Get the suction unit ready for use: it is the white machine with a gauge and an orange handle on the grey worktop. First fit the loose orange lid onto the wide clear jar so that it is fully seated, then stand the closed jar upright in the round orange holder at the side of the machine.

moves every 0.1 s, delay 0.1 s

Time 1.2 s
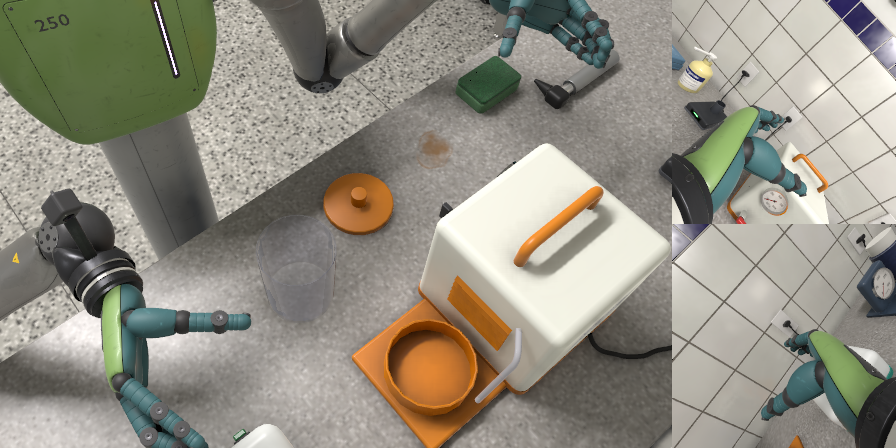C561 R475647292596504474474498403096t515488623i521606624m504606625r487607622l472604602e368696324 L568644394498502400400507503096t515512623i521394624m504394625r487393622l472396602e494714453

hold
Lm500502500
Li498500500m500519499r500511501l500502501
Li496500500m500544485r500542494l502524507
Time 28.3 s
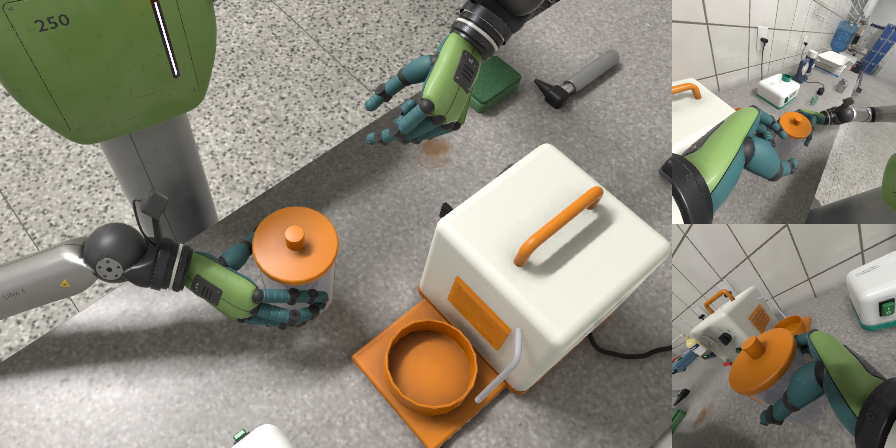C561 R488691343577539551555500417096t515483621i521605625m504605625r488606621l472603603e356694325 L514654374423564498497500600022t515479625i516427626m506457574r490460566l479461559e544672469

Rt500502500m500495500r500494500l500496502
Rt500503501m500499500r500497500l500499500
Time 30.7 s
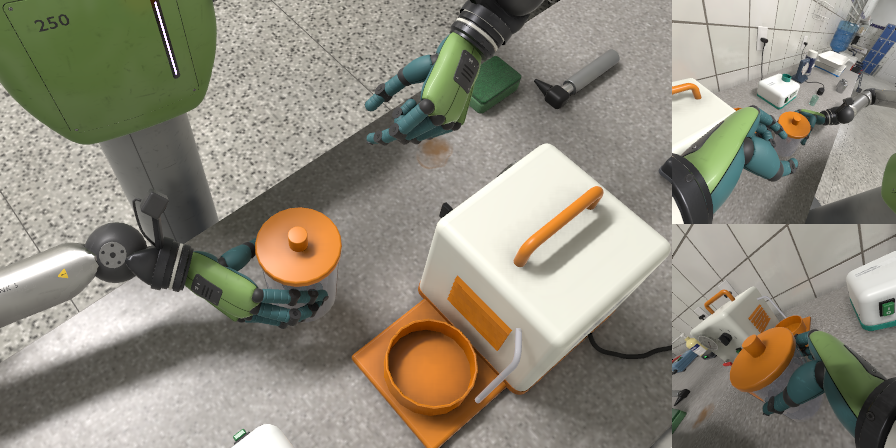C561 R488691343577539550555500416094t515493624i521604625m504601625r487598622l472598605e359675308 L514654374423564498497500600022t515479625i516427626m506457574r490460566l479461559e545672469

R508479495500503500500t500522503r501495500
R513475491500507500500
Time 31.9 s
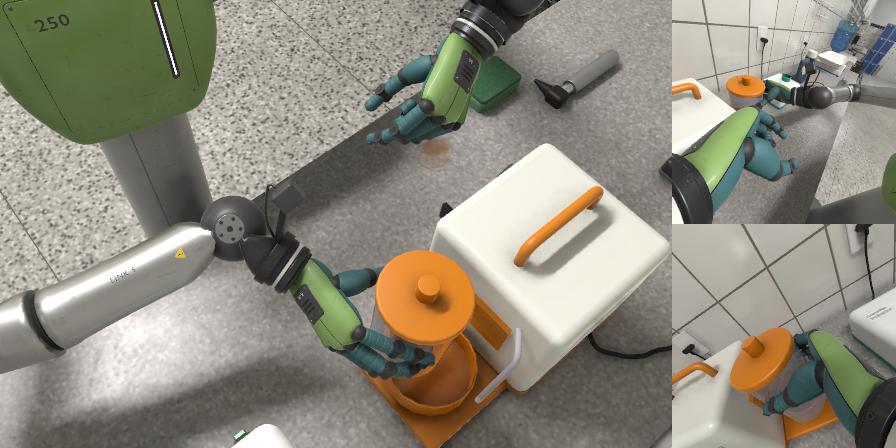C561 R525673318591540513514500401094t514493624i521603625m504601625r488598621l472598605e398671307 L514654374424564498498500600022t515479625i516427626m506457574r490460566l479461559e545672469

R514507490500503499500
R508506494
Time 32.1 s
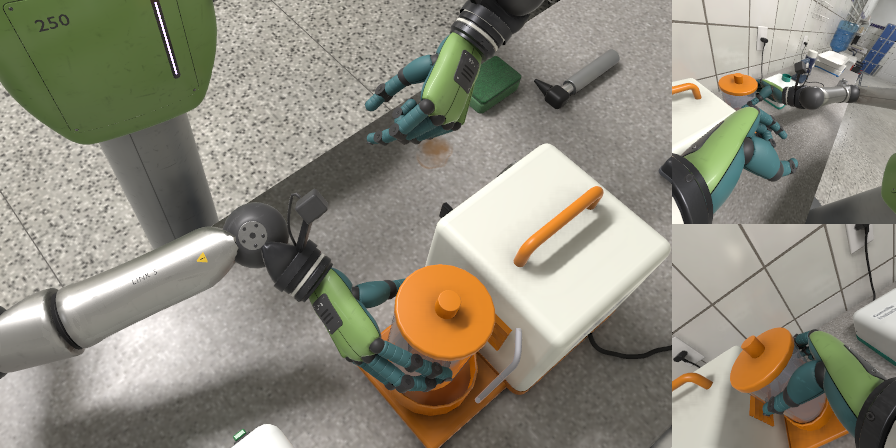C561 R529675315592539510511500401094t514493624i521603625m504601625r488598621l472598605e403672308 L514654374424564498498500600022t515479625i516427626m506457574r490460566l479461559e545672469

R504504497500501500500t500521503i499488503m500488501
hold
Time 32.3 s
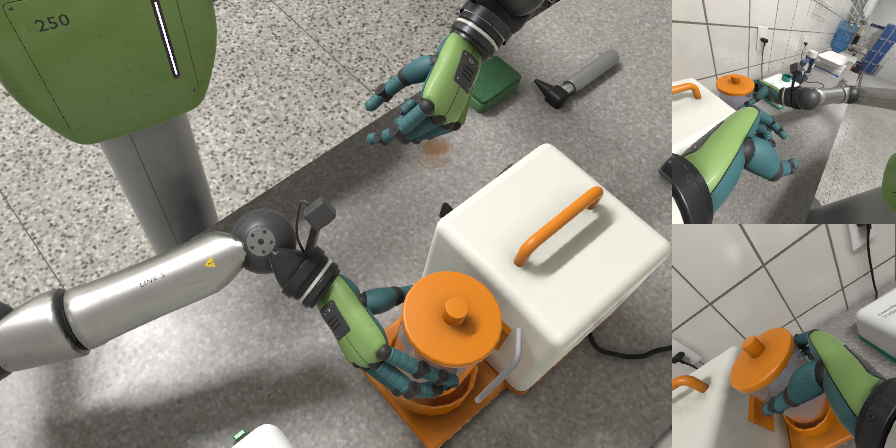C561 R531676314592539510510500401094t514493624i521603625m504601625r488598621l472598605e404672309 L514654374423564498497500600022t515479625i516427626m506457574r490460566l479461559e545672469

hold
hold
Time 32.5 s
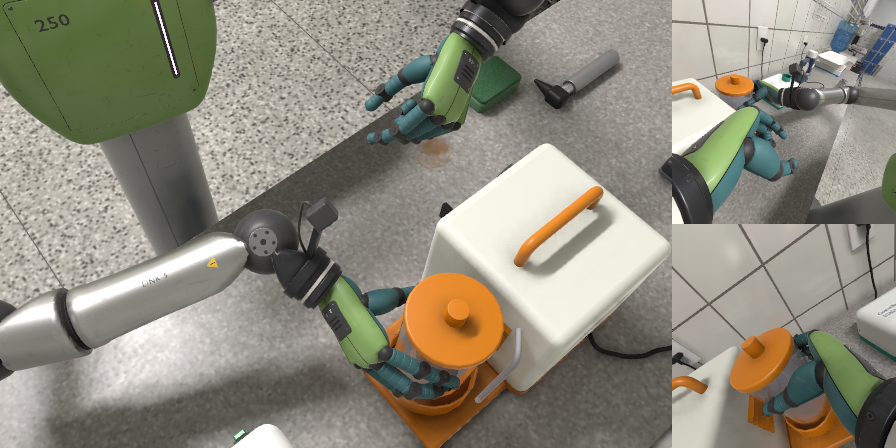C561 R531676314592539509510500400095t514492624i520603625m503601626r487598621l472598605e405672310 L514654374423564498497500600022t515479625i516427626m506457574r490460566l479461559e544672469

R499504500500500498500
R499508500500500497500
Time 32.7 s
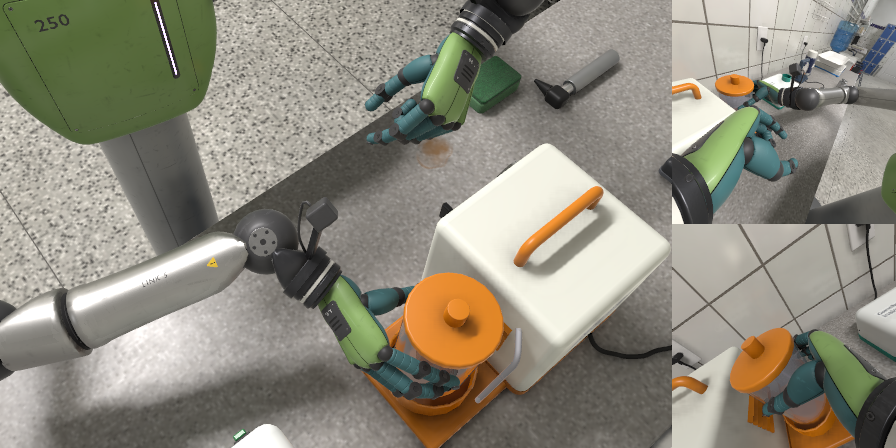C561 R531676314592538509510500400095t514492624i520603625m503600626r487598621l472598605e405672310 L514654374423564498497500600022t515479625i516427626m506457574r490460566l479461559e544672469

R499511500
R499513500
